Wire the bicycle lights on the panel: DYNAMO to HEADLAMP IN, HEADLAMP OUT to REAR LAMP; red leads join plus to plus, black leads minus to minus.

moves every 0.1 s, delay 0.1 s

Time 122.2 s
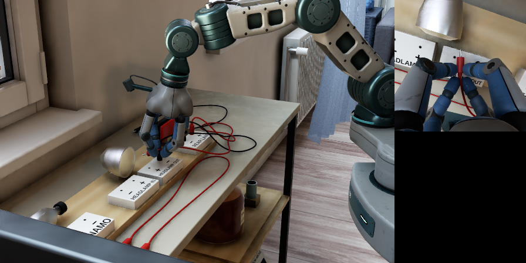C522 R477621530485599502578510562014t500481657i519500658m500514655r488500655e556545541

R497498501499496491500
R497498501499496491500
R498498501499496493500
R499499501500498496500
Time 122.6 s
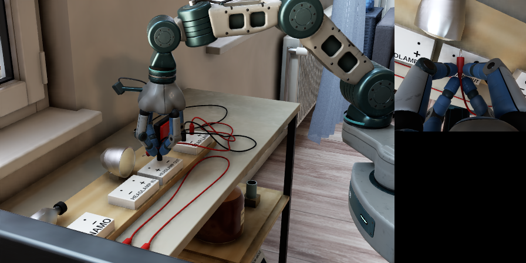C522 R476620530498600500575501566014t500481657i519500658m500514655r488500655e548547541

R500500500
hold
hold
hold
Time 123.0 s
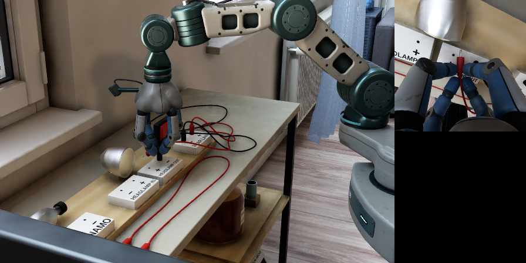C522 R476620531500600501574500567014t500481657i519500658m500514655r488500655e547548541

hold
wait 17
R502500496499500493500
R503501492499500486500
R502502491499500484500
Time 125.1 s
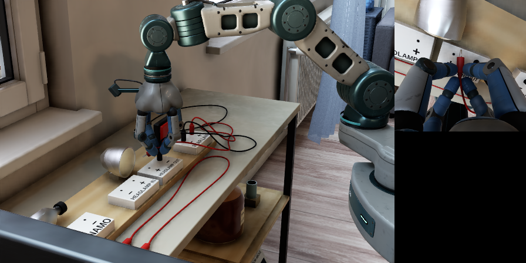C522 R477620530506600500574496567014t500481657i518500658m500514655r488500655e542549540

R503502493499500485500
R504504495499500490500
R503509496500500495500
R501509500
